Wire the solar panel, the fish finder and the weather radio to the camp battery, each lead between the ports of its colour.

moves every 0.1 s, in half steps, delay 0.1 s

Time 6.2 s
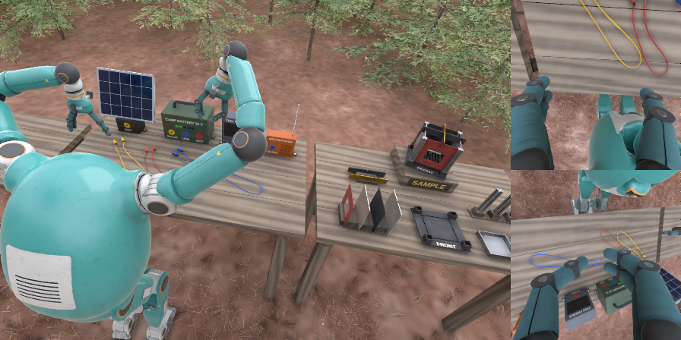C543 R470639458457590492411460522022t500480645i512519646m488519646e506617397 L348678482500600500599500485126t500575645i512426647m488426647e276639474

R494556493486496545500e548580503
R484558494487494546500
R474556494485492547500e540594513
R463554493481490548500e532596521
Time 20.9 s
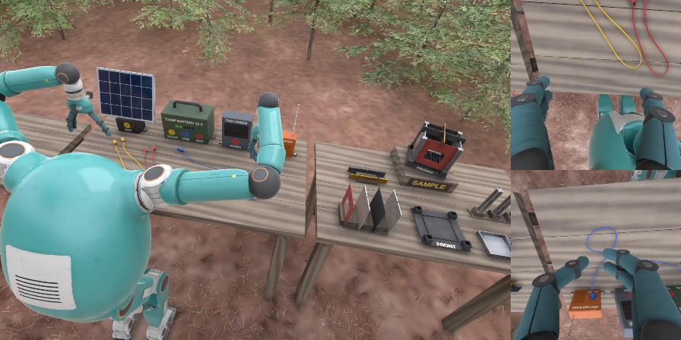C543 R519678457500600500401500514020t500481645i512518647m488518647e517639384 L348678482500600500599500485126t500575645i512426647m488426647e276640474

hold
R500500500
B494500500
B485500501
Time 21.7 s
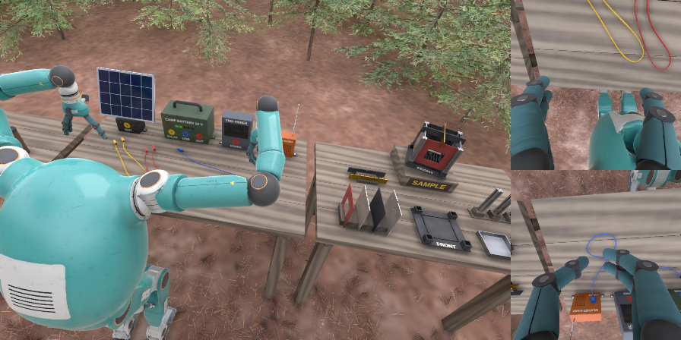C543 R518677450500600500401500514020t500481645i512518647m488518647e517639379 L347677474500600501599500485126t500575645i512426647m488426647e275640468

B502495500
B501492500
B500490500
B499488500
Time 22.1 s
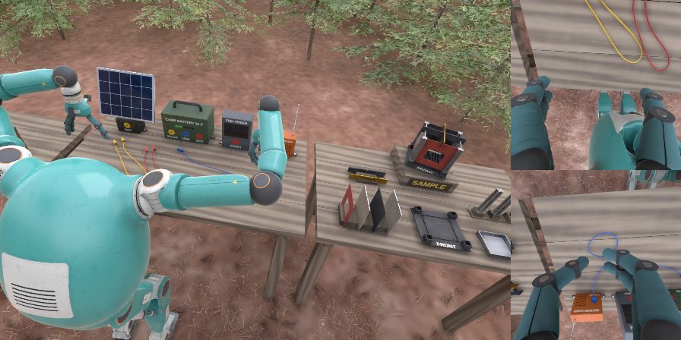C543 R520678452500600500401500514020t500481645i512518647m488518647e519640379 L349678476500600500599500485126t500575645i512426647m488426647e277640468

B500485500
B500483500
B500481500
B499479500
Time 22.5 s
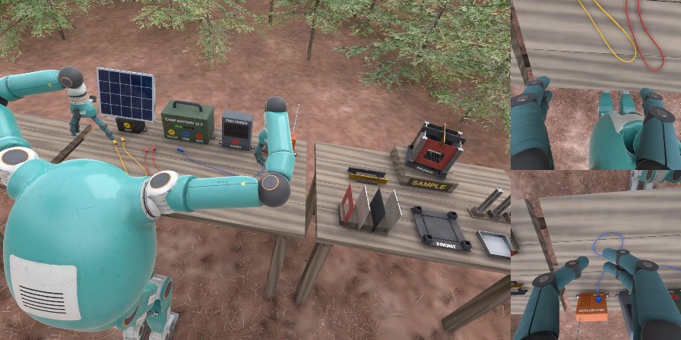C543 R525678451500600500401500514020t500481645i512518647m488518647e525639378 L354678475500600500599500485126t500575645i512426647m488426647e283640467

B500477500
B500475500
B500474500
B500472500
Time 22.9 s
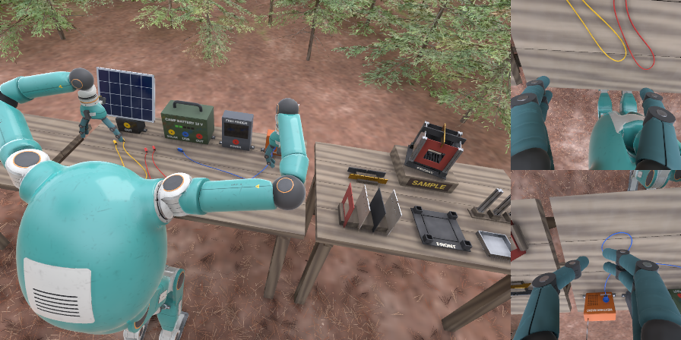C543 R536678449500600500401500514020t500481645i512518647m488518647e535639376 L365678473500600500599500485126t500575645i512426647m488426647e293640466

B500470500
B499469500
B499467500
B500466500
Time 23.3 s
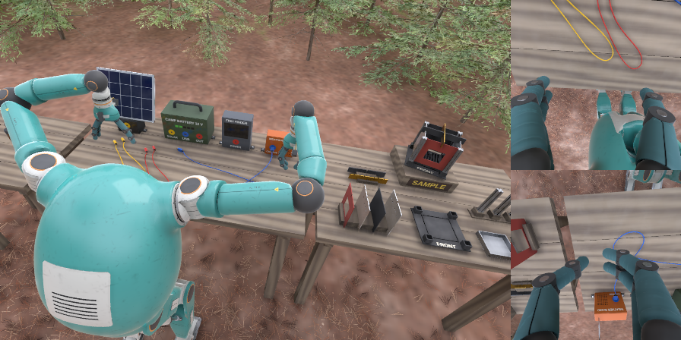C543 R549678447500600500401500514020t500481645i512518647m488518647e548639374 L378678471500600500599500485126t500575645i512426647m488426647e306640464

B500465500
B500464500
B500462500
B499461500
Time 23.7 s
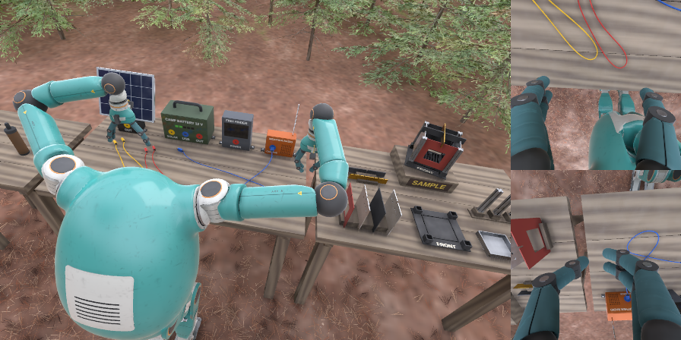C543 R564678445500600500401500514020t500481645i512518647m488518647e563640372 L393678469500600500599500485126t500575645i512426647m488426647e321640462

B499461500
B500461500
B500460500
B500460500
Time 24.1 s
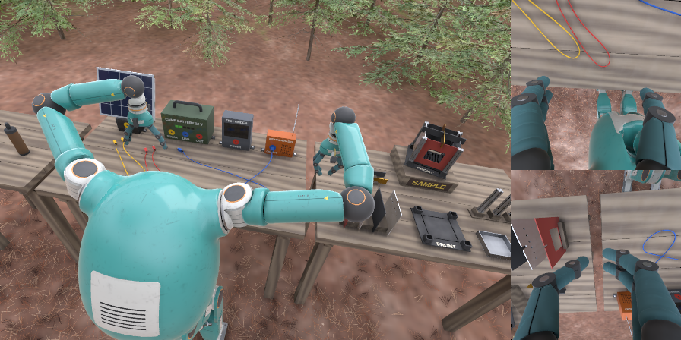C543 R581678442500600500401500514020t500481645i512518647m488518647e580639370 L410678466500600500599500485126t500575645i512426647m488426647e338640459

B499460500
B499460499
B500460499
B500460500
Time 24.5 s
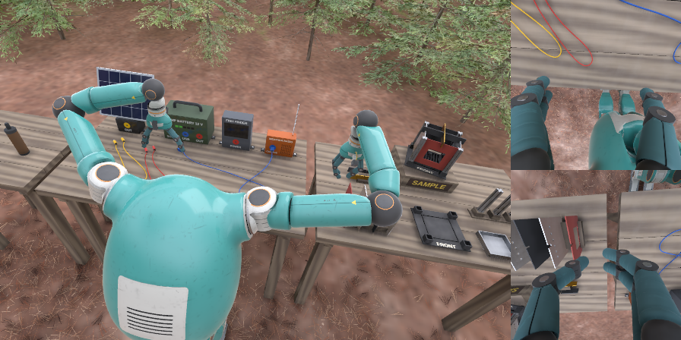C543 R598678440500600500401500514020t500481645i512518647m488518647e597640367 L427678464500600500599500485126t500575645i512426647m488426647e355640457

B500461501
B500461500
B499462500
B499463500
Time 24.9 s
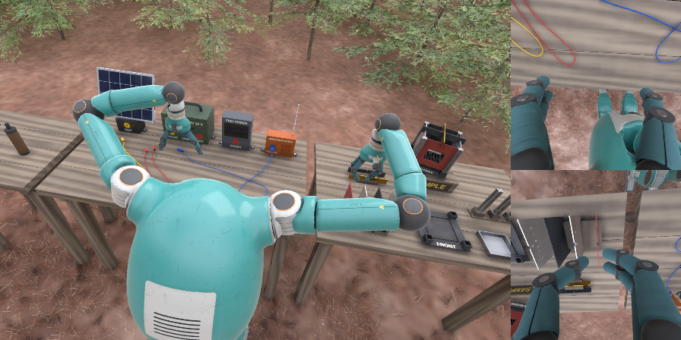C543 R616678437500600500401500514020t500481645i512518647m488518647e614640364 L445678461500600500599500485126t500575645i512426647m488426647e373640454

B500463500
B500464500
B500466500
B500467500
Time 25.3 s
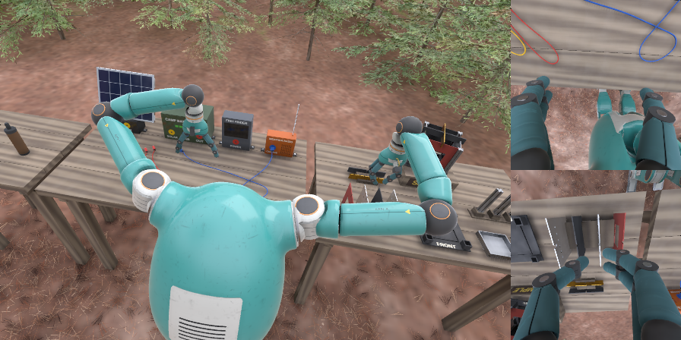C543 R630678435500600500401500514020t500481645i512518647m488518647e630639362 L459678459500600500599500485126t500575645i512426647m488426647e389640452

B500469500
B499470500
B499472500
B500473500
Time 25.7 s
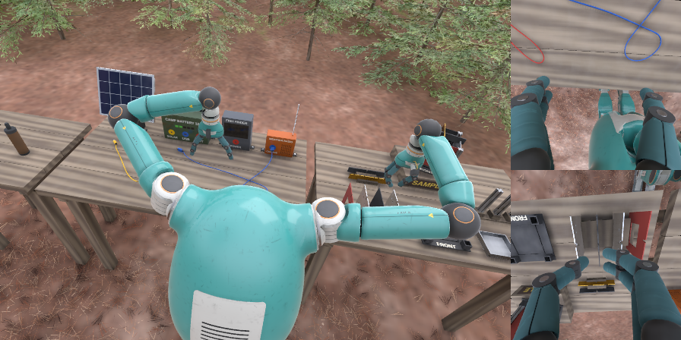C543 R645678433500600500401500514020t500481645i512518647m488518647e644640360 L474678457500600500599500485126t500575645i512426647m488426647e402640450

B500475500
B500477500
B500479500
B500481500
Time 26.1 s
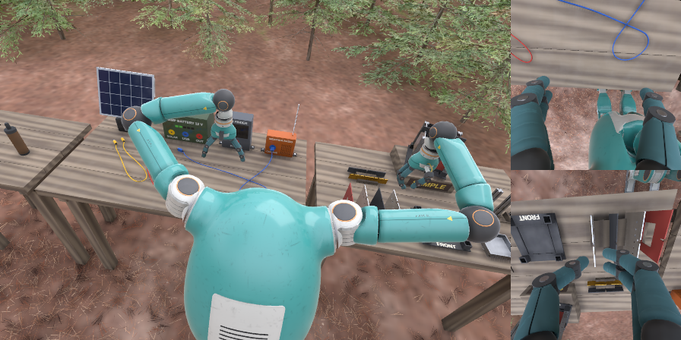C543 R656678431500600500401500514020t500481645i512518647m488518647e655640358 L485678455500600500599500485126t500575645i512426647m488426647e413640448

B500483500
B500485500
B500488500
B500490500
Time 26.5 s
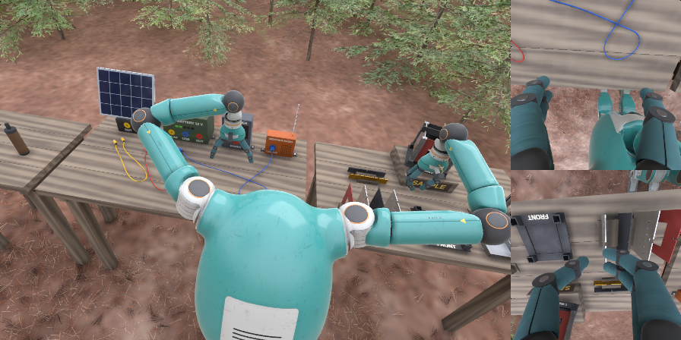C543 R664678430500600500401500514020t500481645i512518647m488518647e662640357 L493678454500600500599500485126t500575645i512426647m488426647e421640447

B500492500
B500494500
hold
hold
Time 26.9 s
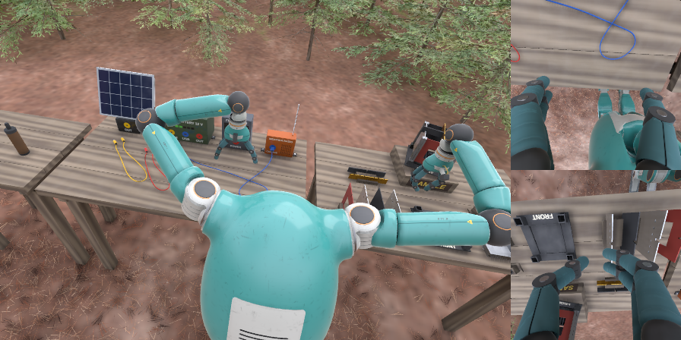C543 R667678429500600500401500514020t500481645i512518647m488518647e666640357 L496678454500600500599500485126t500575645i512426647m488426647e424640446

hold
L490506509500486500500t500494500i500506500m500506500
L480512521500468500500t500488500i500512500m500512500
L467520535500444500500t500488500i500512500m500512500
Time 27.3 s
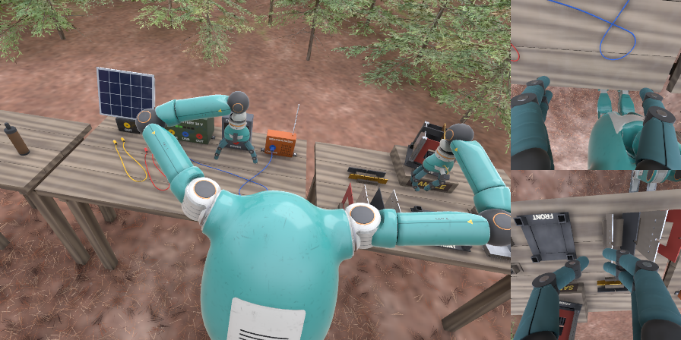C543 R667678429500600500401500514020t500481645i512518647m488518647e666639357 L496678454500600500599500489126t500574646i512427647m488427647e424640446

L456526546500426500500t500490500i500511500m500511500
L447530552500414500500t500493500i500511500m500511500
L445532554500410500500t500495500i500511500m500511500
L443534555500410502500t500495500i500511500m500511500
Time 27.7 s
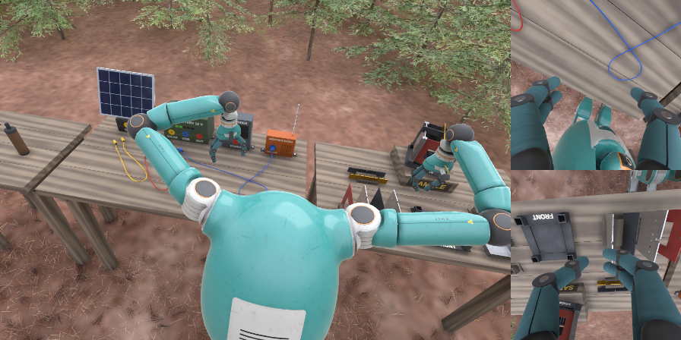C543 R667678429500600500401500514020t500481645i512518647m488518647e666640357 L487684464500600500592500540100t500560646i512443647m488443647e417642441

L443534555502410501500t500494500i500511500m500511500e480502476
L446534556502408501500t500492500i500511500m500511500e480502478
L446532556500408500500t500492500i500511500m500511500
L443532555500408500500t500491500i500512500m500512500
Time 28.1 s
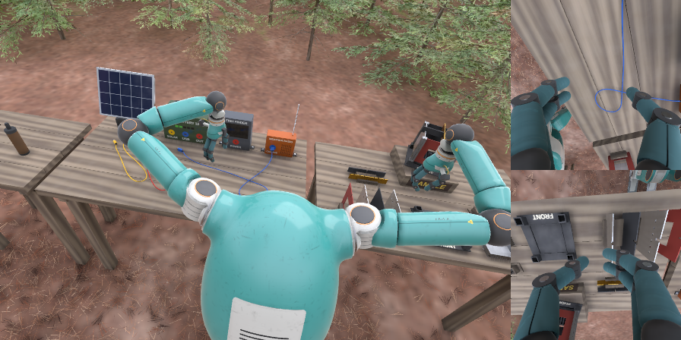C543 R667678429500600500401500514020t500481645i512518647m488518647e666639357 L475691476500600500545500589080t500553646i512456647m488456647e412643435

L443532555502410501500t500491500i500512500m500512500
L445534554500410502500t500491500i500512500m500512500
L446532556500408500500t500491500i500513500m500513500
L446532556502408500500t500489500i500511500m500512500
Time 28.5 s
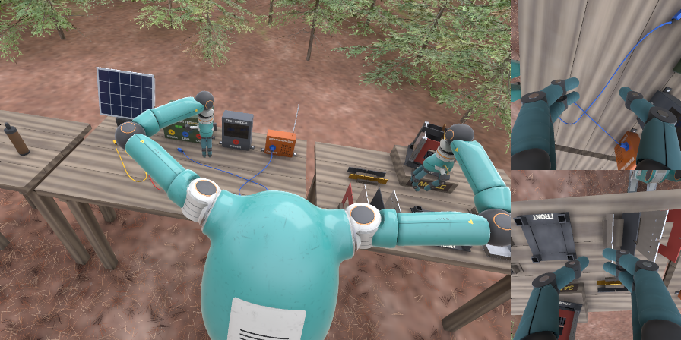C543 R667678429500600500401500514020t500481645i512518647m488518647e666639357 L462698488500600499478501598056t500542646i512469647m488469647e410646434

L445534554500410502500t500488500i500506500m500506500e503506505
L445534554500410502500t500487499i500504499m500504499
L446530556502408501500t500490499
L444534557500408502500t500490497i500510497m500509497
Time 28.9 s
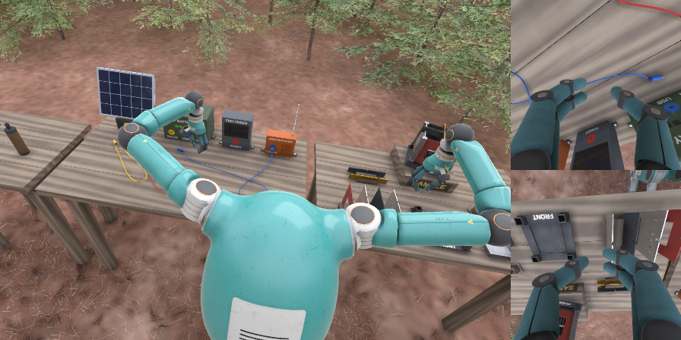C543 R667678429500600500401500514020t500481645i512518647m488518647e666639356 L450705500500600500421501561032t500529646i512479647m488480647e411648436

L446534556500410500500t500497500i500501500m500501500
L445534554500410500500t500493498i500504499m500505499
L443532555502408501500t500482494i500511496m500512496
L446532556500408502500t500499500i500500501m500499500
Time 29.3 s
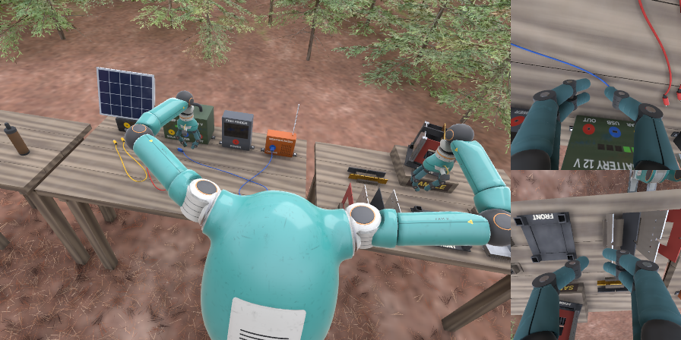C543 R667678429500600500401500514020t500481645i512518647m488518647e666639357 L438713513501600499400501496020t500521645i512484646m488484646e415653441

L446532556500410502500t500505503i500495502m500494502
L449532554500414502500i500491503
L452528549502420501500t500504502
L465520535502442501500
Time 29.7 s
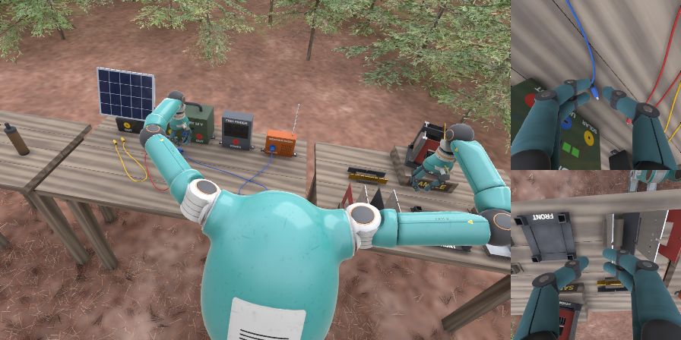C543 R667678429500600500401500514020t500481645i512518647m488518647e666639357 L426720525500600499424500434019t500519645i512483646m488483646e424659450

L478512520500466502500
L488506511500482502500
L494502508500490500500
hold
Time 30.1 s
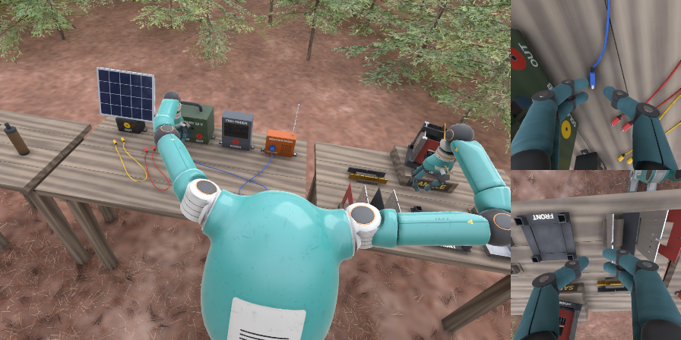C543 R667678429500600500401500514020t500481645i512518647m488518647e666639357 L421723530500600500448500414022t500520646i512481647m488481647e432662456

L499502502500498500500
hold
hold
hold
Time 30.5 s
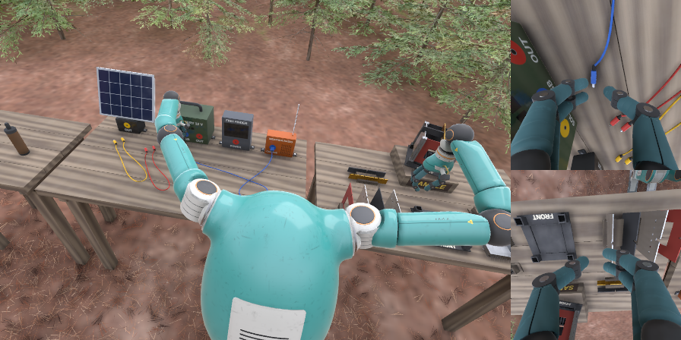C543 R667678429500600500401500514020t500481645i512518647m488518647e666639357 L420724531500600500451500413022t500520646i512481647m488481647e435663457

L504510499507498511500
L512522497512498522500
L515534494515498527500e451486467
L519546495518498531500e467490475
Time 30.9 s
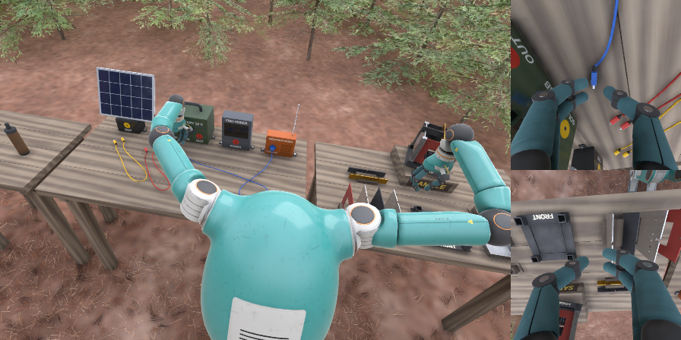C543 R667678429500600500401500514020t500481645i512518647m488518647e666639357 L422727530490599505452499413022t500520646i512481647m488481647e428662453

L517546496514498523500e480510484
L510536498t500499500i500501500m500501500e489530490
L502522500502500501500t500494500i500505500m500505500e495526497
L500508500e498510499
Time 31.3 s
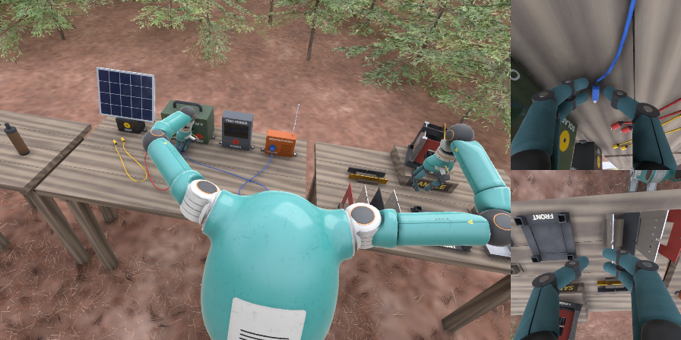C543 R668678429500600500401500514020t500481645i512518647m488518647e666640357 L424735530476596513453500412021t500519646i512482646m488482647e423664450

Lt500494500i500505500m500505500
Lt500494500i500505500m500505500
Lt500495500i500505500m500505500
Lt500494500i500505500m500505500
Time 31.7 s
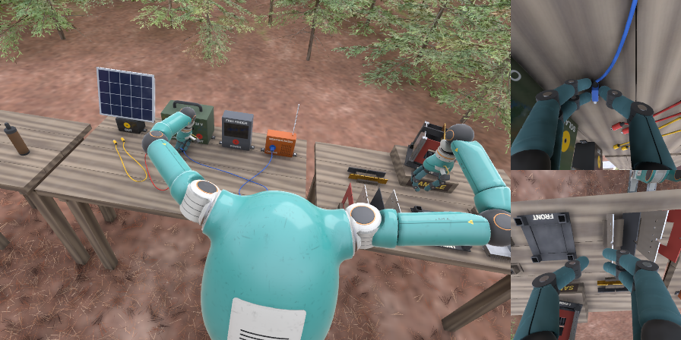C543 R668678429500600500401500514020t500481645i512518647m488518647e666639357 L424735530477596514452501412008t500512646i512486647m488487647e423665450

Lt500500499i500505500m500500499
Lt500497499i500501500m500502499
Lt500482490i500513494m500515493
Lt500468480i500524488m500526487
